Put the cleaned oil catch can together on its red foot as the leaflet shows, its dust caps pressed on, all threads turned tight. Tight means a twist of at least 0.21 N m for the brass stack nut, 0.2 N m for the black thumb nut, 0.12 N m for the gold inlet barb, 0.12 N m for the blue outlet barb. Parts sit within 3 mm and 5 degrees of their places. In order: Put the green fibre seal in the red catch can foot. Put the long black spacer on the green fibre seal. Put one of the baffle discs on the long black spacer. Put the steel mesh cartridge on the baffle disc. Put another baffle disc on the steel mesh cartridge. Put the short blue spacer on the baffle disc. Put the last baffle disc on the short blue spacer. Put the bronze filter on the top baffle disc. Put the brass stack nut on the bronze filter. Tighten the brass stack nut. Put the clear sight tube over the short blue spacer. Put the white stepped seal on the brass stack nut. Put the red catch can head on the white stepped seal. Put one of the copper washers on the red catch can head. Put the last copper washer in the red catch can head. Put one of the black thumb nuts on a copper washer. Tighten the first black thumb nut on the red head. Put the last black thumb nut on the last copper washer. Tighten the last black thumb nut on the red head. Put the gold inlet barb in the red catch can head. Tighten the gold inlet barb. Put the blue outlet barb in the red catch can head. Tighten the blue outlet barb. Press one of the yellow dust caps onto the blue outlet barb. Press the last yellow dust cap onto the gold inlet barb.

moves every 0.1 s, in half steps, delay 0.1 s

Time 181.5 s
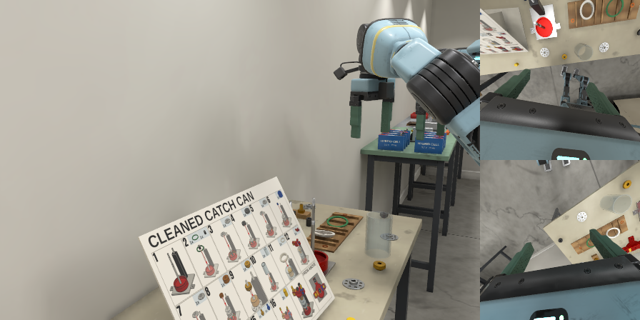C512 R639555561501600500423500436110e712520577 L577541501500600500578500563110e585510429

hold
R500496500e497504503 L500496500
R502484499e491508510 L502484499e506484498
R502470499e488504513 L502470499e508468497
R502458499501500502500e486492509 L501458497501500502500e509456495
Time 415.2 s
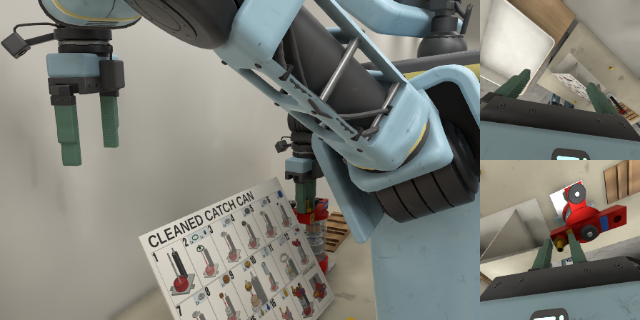C512 R537585492501600500554500584032e583538554 L450529390500600500512500599110e492482327

R500500500499386501500
R500500500499386501500
R500500500500384500500e500494500
R500500500500384500500
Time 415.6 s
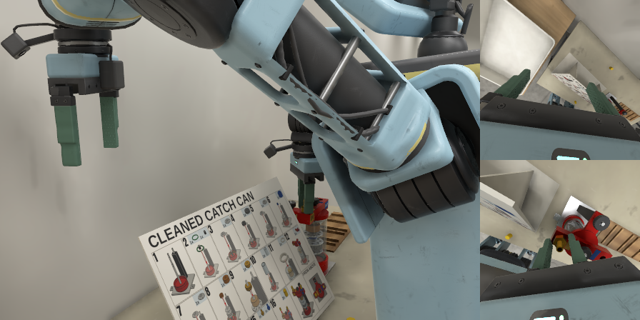C512 R537585492500600500472501596032e584537554 L449529390500600500511500599110e492482327

R500500500500386500500
R500502500500384500500
R500500500500384500500
R500500500500384500500e499492501
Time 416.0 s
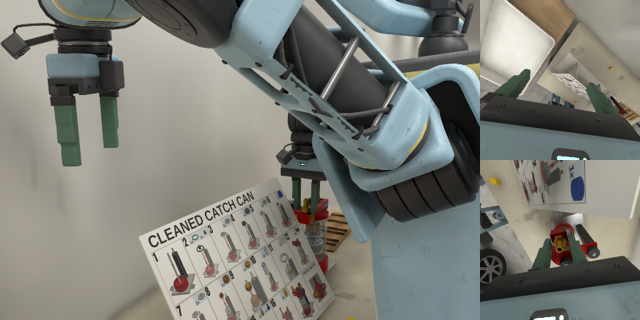C512 R537585492501600500409501542032e584537554 L449529390500600500511500599110e492482327

R500500500500386500500
R500500500500386500500
R500498500500384500500
R500500500500384500500
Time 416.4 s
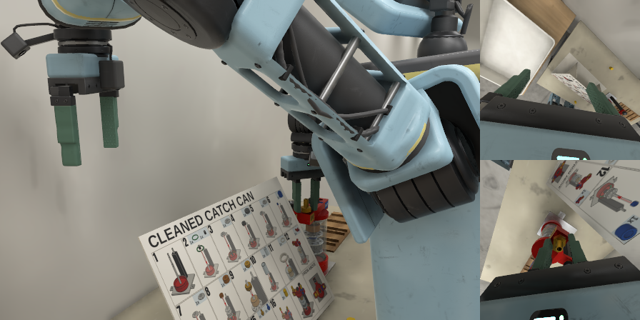C512 R537585492501600500408501460032e583536554 L449529390500600500511500599110e492482327

R500500500500384500500e500494500
R500500500500386500500
R500500500500386500500
R500500500500388500500
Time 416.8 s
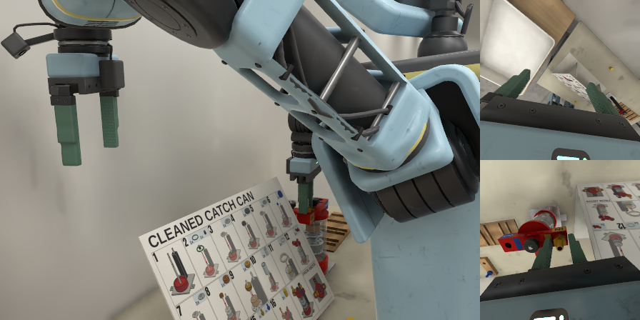C512 R537585492500600500469500405032e583535554 L449529390500600500511500599110e492482327

R500500500500402500486
R500500500500472500500
R500500500500552500500e500494500
R500500500500598500500
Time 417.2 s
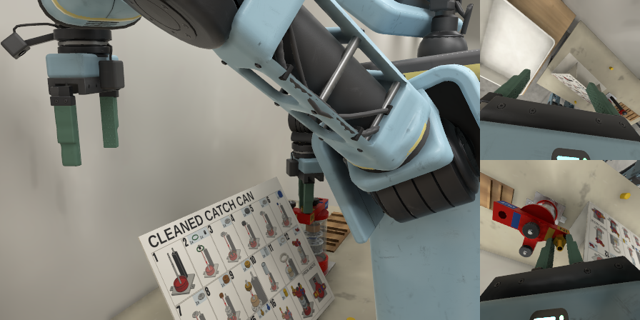C512 R537585492500600500510500400024e583536554 L449529390500600500511500599110e492482327

R500500500500612500493
R500500500499616499504
R500500500499614499500
R501500499501616499500e497498500
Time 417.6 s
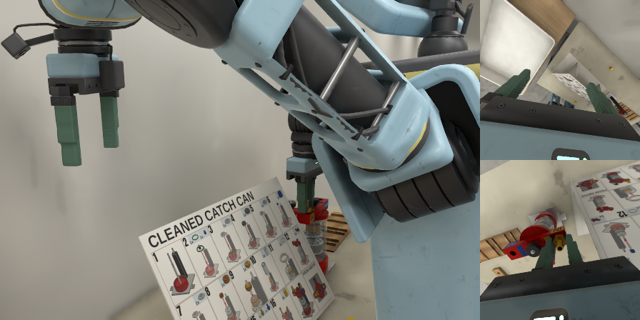C512 R537585492500600500443500418024e584536554 L449529391500600500511500599110e492482327

R501500499501616499500
R500500497500616500500
R499500499500614500500
R499500499500614500500e497498500
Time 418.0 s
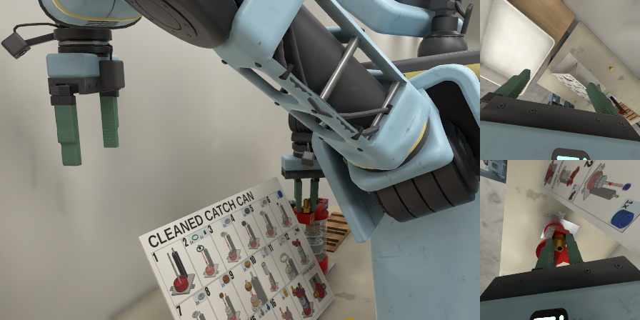C512 R538585492500600500400500499024e584536554 L450529391500600500512500599110e492482327

R499500499500616500500
R499500499500616500500
R499500499500616500500
R499500499500616500500e500500500
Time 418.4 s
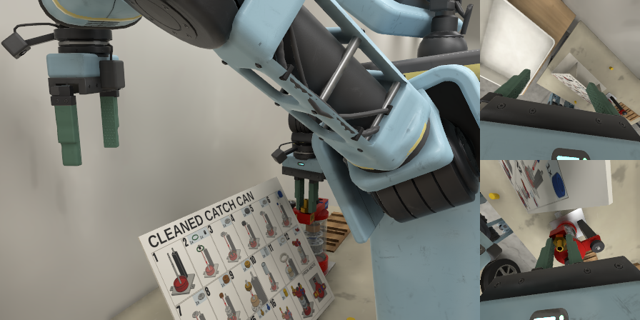C512 R538585492501600500426500568024e583537554 L450529390500600500511500599110e492482327

R497500500500616500500
R497500500500616500500
R497500500500616500500
R497500500501614501500e500500500
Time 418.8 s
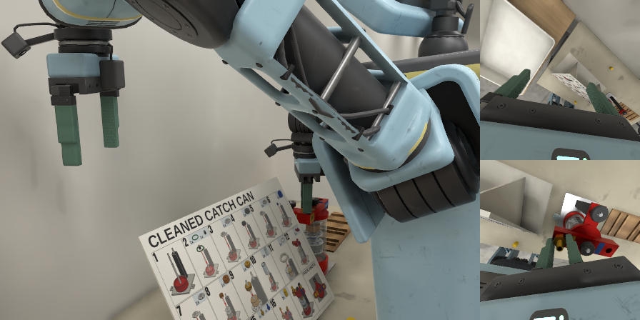C512 R538585492501600499513500599024e583537554 L450529390500600500511500599110e492482327

R497500500501616501500
R497500500500618500500
R499500501500616500500
R499500501501616499500e497498500
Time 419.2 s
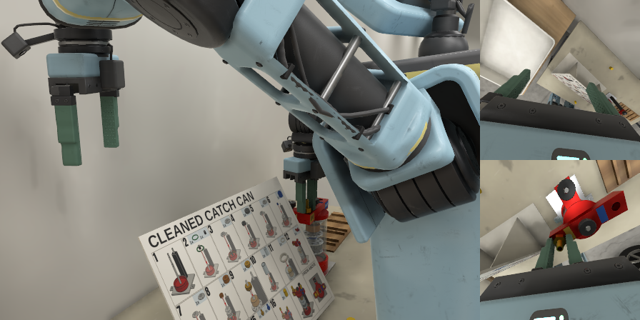C512 R538585491500600499583500555024e584538553 L450529390500600500511500599110e492482327

R499500501501610499500
R499500501501598499510
R499500501500528500508
R499500501500448500500
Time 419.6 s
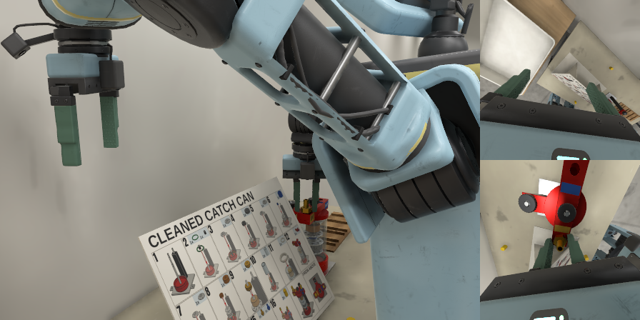C512 R537585491501600500599499487034e583538553 L450529390500600500511500599110e492482327

R500500500500402500500
R500500500500386500500e499492501
R500500500500384500500
R500500500500384500500
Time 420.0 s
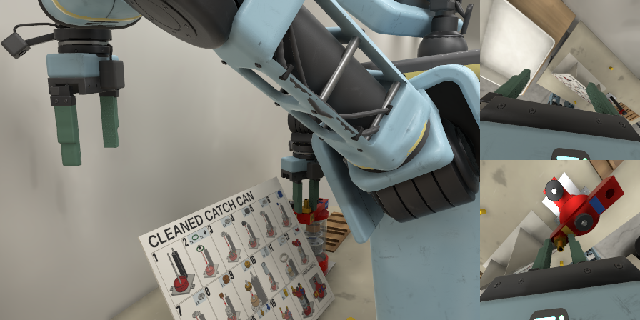C512 R537585492501600500584500555032e583538554 L449529390500600500511500599110e492482327

R501500499500384500500
R500500500500386500500e500494500
R500500500500386500500
R500500500500384500500
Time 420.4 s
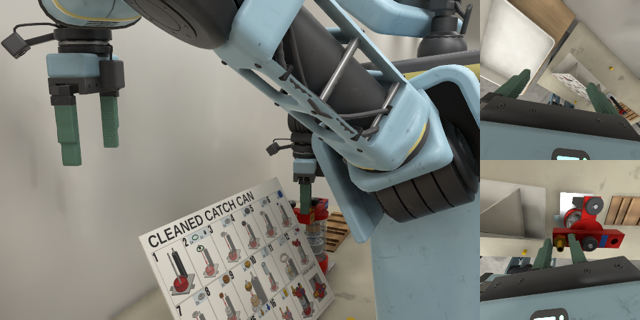C512 R537585492501600500515500599032e583537554 L450529390500600500512500599110e492482327

R500500500500384500500
R500500500499384501500
R500500500499384501500e503492500
R500500500500386500500
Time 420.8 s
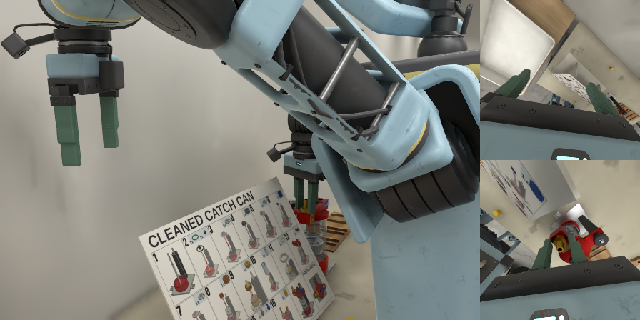C512 R537586491501600499435501576032e583537554 L449529390500600500511500599110e492482327

R500500500500386500500
R500502500500384500500
R500500500500384500500
R500500500500386500500e500492500
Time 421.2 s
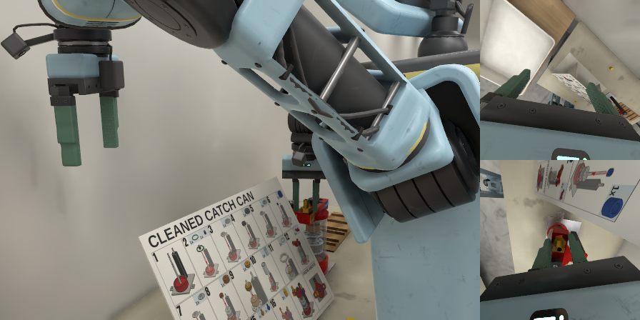C512 R537586492501600500400501501032e583537554 L449529390500600500511500599110e492482327

R500500500500384500500
R500500500500384500500
R500500500500384500500
R500500500500384500500
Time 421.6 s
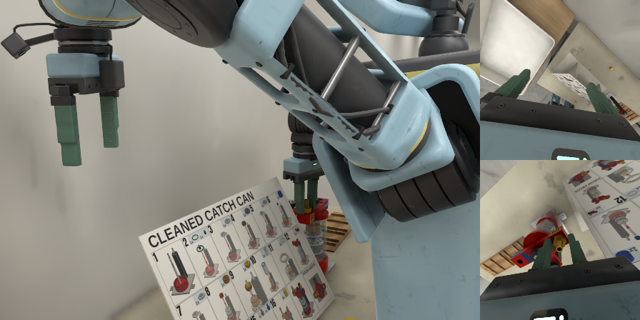C512 R537586491501600500433500426032e583536554 L449529390500600500511500599110e492482327

R500500500500384500500
R500500500500390500500e499492501
R500500500500398500500
R500500500500434500500
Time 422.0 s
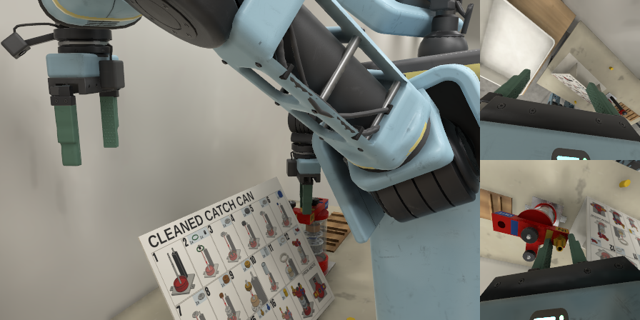C512 R537586492501600500509500400032e583535554 L449529390500600500511500599110e492482327

R500498500500474500500
hold
hold
R500500500500520500485
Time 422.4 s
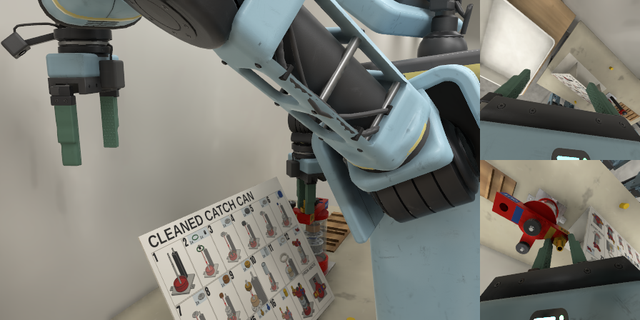C512 R537585492501600500529500404032e583535554 L450529390500600500512500599110e492482327

R500500500500544500500
R500500500500574500500
R500500500500598500500
R500500500500608500500e500498500
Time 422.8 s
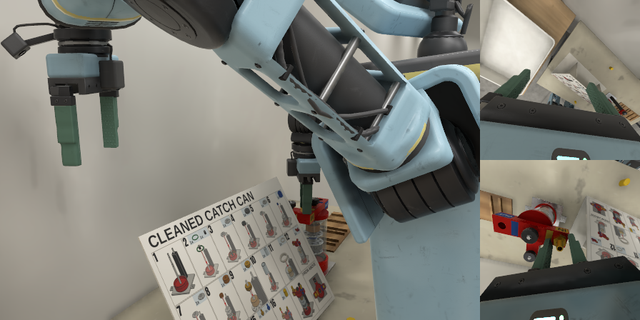C512 R537585492501600500499500400032e583536554 L449529390500600500511500599110e492482327

R500502500500612500500
R500502500500612500500
R500500500500614500500
R500500500500612500494e500500500
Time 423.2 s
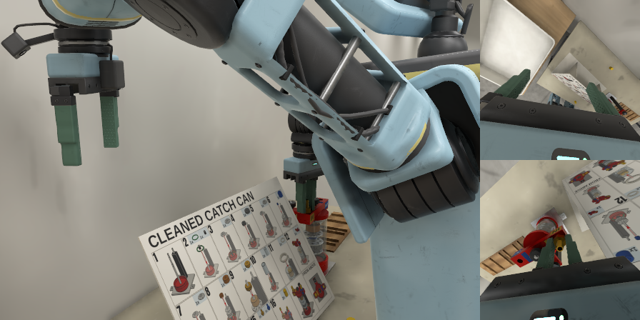C512 R538585492501600500420500440022e583536554 L450529390500600500511500599110e492482327

R500500500500612500500
R499500499500612500500
R499500499500614500500
R499500499500614500500e499498499
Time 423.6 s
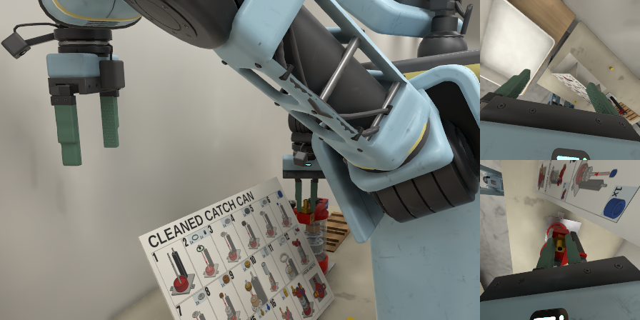C512 R538585492501600500402501519021e584536554 L450529391500600500512500599110e492482327

R499500499500610500500
R500500500500592500500
R500500500500572500500
R499500499501564499500
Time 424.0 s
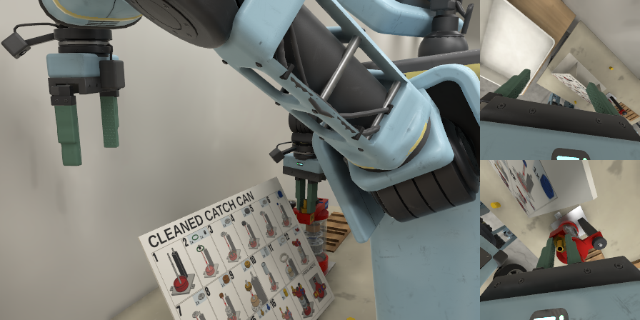C512 R538586492500600500439500579021e584537554 L450529390500600500511500599110e492482327

R499500499501562499500
R499500499500560500500
R499500499500560500500e501496501
R500500500500562500500
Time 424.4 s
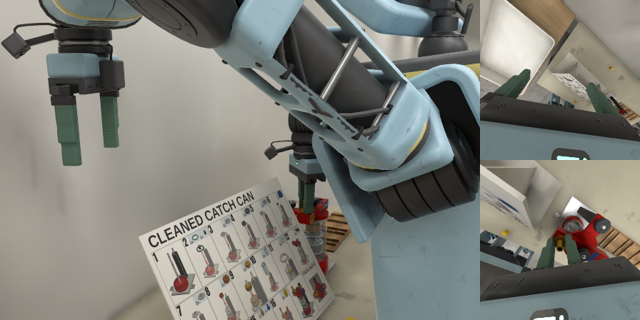C512 R538586492501600500480500598021e583538553 L450529391500600500511500599110e492482327

R500500500500562500500
R499500499500562500500
R499500499500558500500
R500500500500498500500
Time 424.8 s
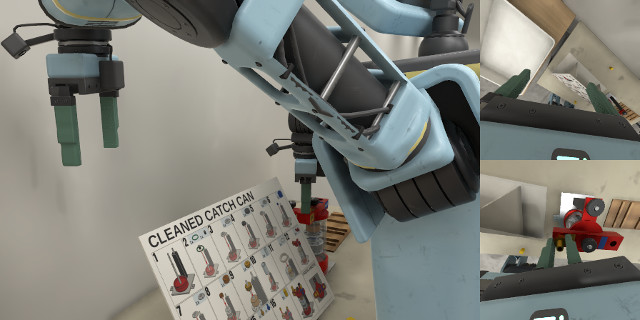C512 R538586492501600500520500598021e584537553 L449529390500600500511500599110e492482327

hold
hold
hold
hold
R500500500500518500500
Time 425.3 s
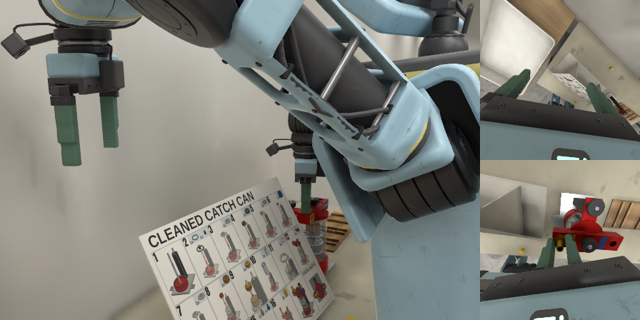C512 R538586492501600500520500598021e584538553 L449529390500600500511500599110e492482327

R500500500500536500500
R500500500500544500500
R500500500500542500500
R500500500500526500500
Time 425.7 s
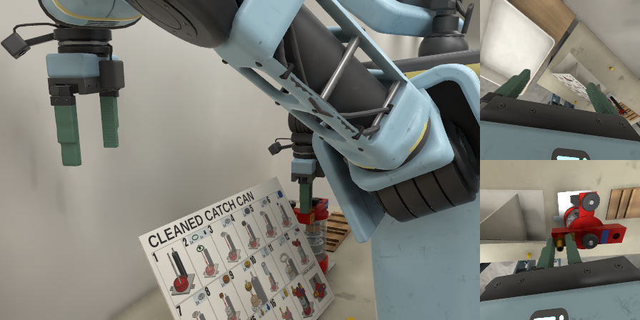C512 R538586492501600500539500592021e584538553 L449529390500600500511500599110e492482327

R500500500500512500500
hold
hold
R500500500500502500512
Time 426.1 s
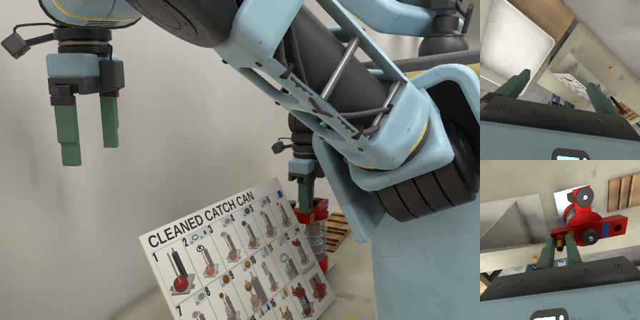C512 R538586492501600500549500587022e584538553 L449529390500600500511500599110e492482327

hold
hold
hold
hold
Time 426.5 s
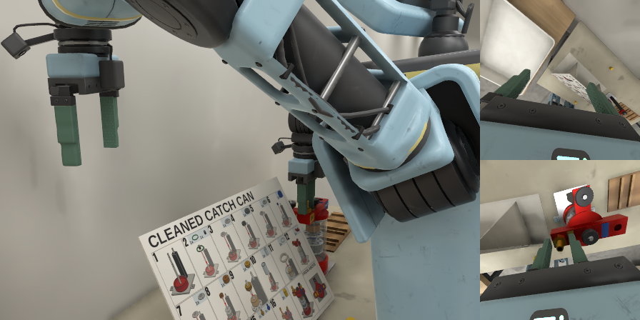C512 R538586492501600500550500587034e584538553 L449529390500600500511500599110e492482327

hold
R486478508
R470454520500498500500
R458440546500486500500
R458446570499470499500
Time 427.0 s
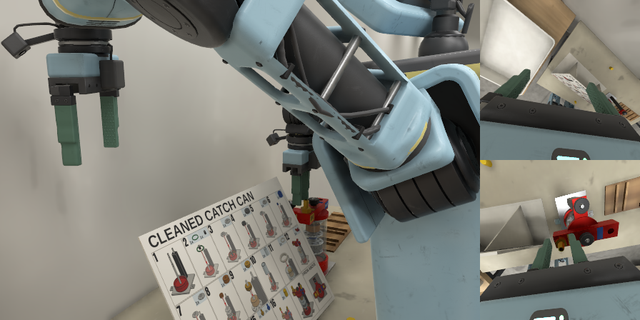C512 R533579495501600500548500588034e583536553 L450529390500600500511500599110e492482327

R476478591500452497500e541482514
R496514606500434497500
R508536611499426496500
R511540611500424497500
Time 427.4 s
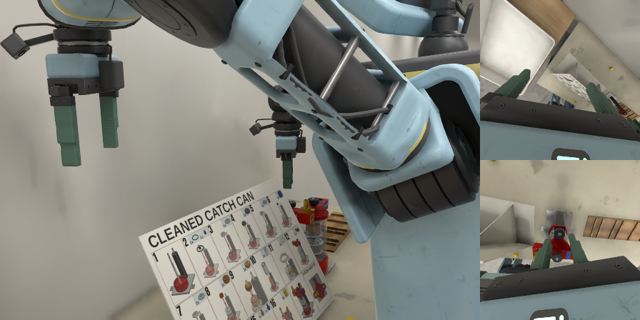C512 R529577515503600499511500599034e591533556 L449529390500600500511500599110e492482327

R511538608502424496500
R511538608502424496500
R508540611503424497500
R510540612503422497500
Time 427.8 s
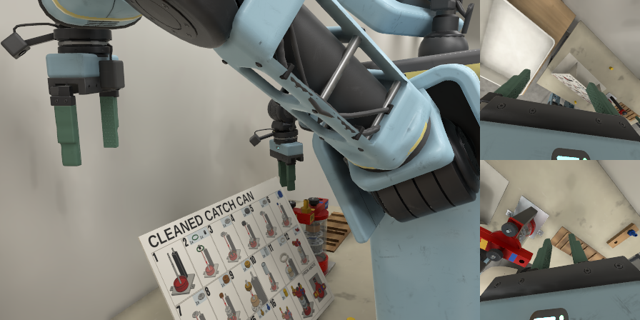C512 R531585538506600501457501590034e602535558 L449529390500600500511500599110e492482327

R510540615503420497500
R510540615503422497500
R510540615504422499500e517500500
R508540613506420500500e511500500
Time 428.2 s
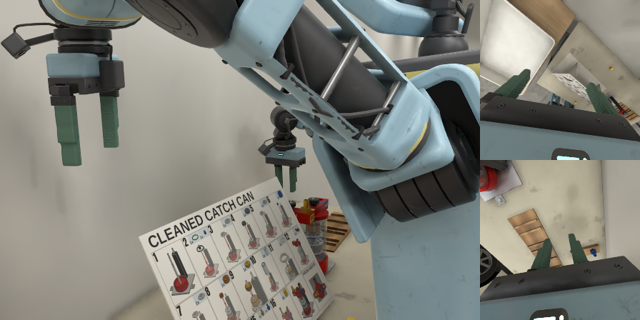C512 R533594563505600506415501553034e608537558 L449529390500600500511500599110e492482327

R508540616506420500500e503504500
R507540612504422499500
R505538611506422500500
R504536606504426502500
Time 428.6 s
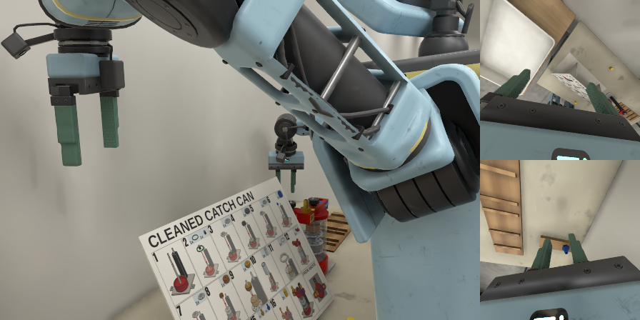C512 R535602584502600510400501505034e608538558 L450529390500600500511500599110e492482327

R503536602504428502500
R502536581504442502500
R501538554503460503500
R498528527501478501500
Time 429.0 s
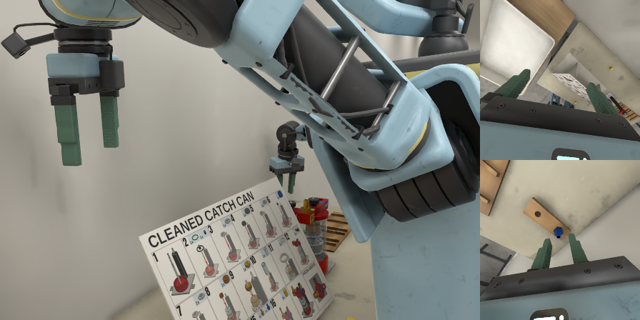C512 R537611606495599511411501454034e603541557 L449529391500600500511500599110e492482327

hold
hold
hold
hold
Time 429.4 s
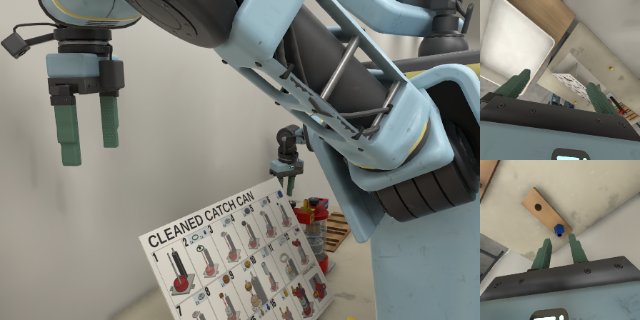C512 R536613608494599511414500449034e600543557 L449529390500600500511500599110e492482327

hold
R499518501
R500534500
R500540500500502500500
R500534500
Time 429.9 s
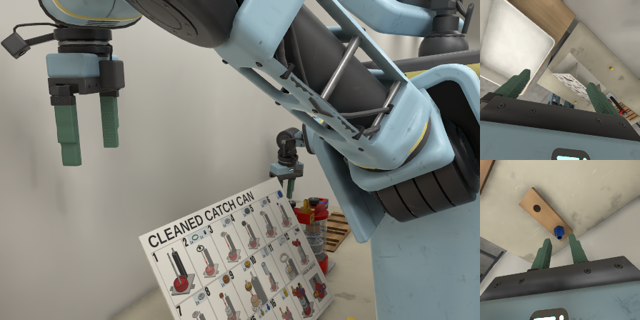C512 R536617608494599511414500449034e599544556 L449529390500600500511500599110e492482327

R500532500
R500530500
R500518500
hold
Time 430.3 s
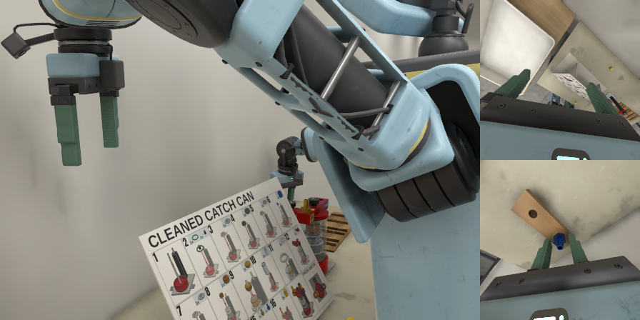C512 R536624609494599511414500450034e597548555 L450529390500600500512500599110e492482327

hold
R500500500500500500481
hold
hold
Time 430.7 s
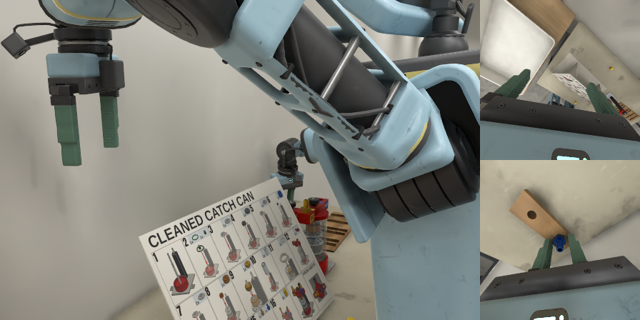C512 R536625609494599511414500450024e597548555 L450529390500600500511500599110e492482327

hold
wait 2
R502476496500498500500
R503450486500492500500
R507440458501480501500
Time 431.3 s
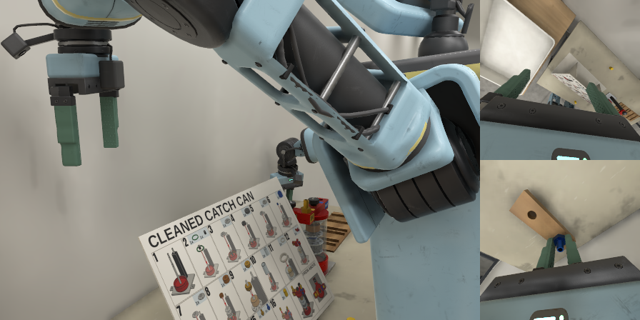C512 R536623608494599511414500449021e598547555 L449529391500600500511500599110e492482327

R512450425500468500500
R514452404499458499500
R513446394497452500500
R514444390497450500500
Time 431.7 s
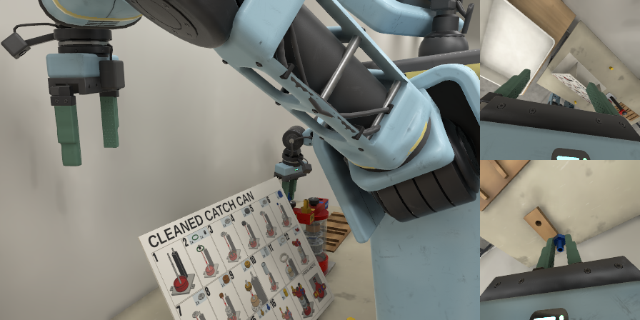C512 R538611595491599511427501432021e613541558 L450529390500600500511500599110e492482327

R516446389499450499500
R516446386499450499500
R516444389499450499500
R516444386499450499500
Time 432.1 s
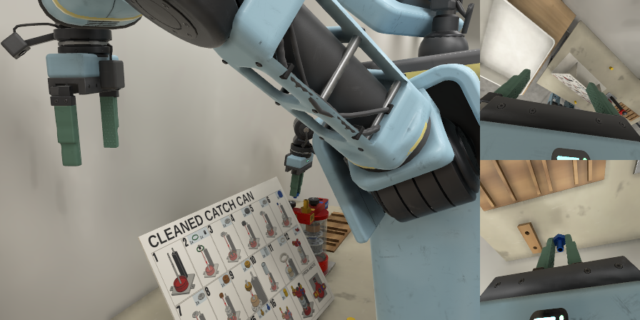C512 R542600571488599507456501410021e625536557 L450529390500600500511500599110e492482327

R514444387497450500500
R514444387497448500500
R516446389499448499500
R516444389500450500500e493482501
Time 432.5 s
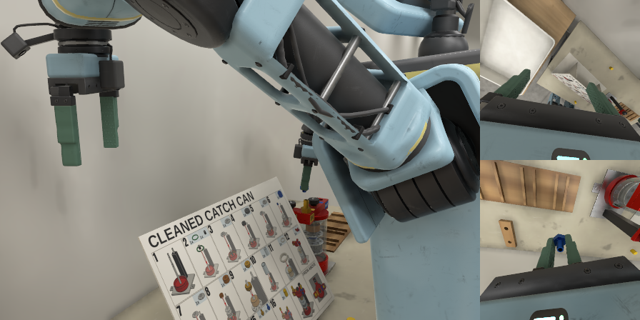C512 R545587547487599501491500400021e630533556 L449529390500600500511500599110e492482327

R516444386499450499500
R516458392499450499500
R516486400499454499500
R511512427499466499500
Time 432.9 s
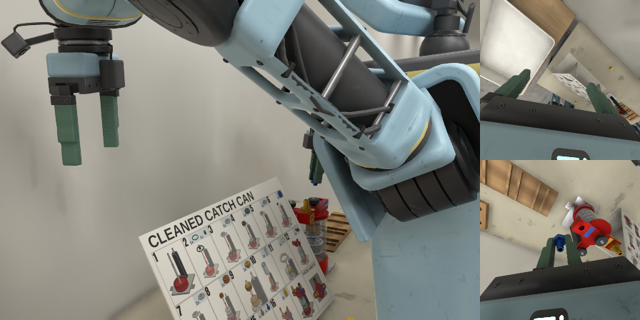C512 R549577524487599497528501404021e627530557 L450529390500600500511500599110e492481327

R502536468
R500536494
R501520501
hold
